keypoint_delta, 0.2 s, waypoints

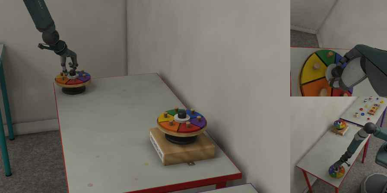R -370 657 1756, 1 100 0, 56 -1 83, 23, tips 15 21 124, 15 74 126, 6 44 74. Base. Camera 761, 0 41 91, 100 0 0

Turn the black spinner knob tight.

R530501490500500503498501493t501500500i500498500m500500500 B500500500
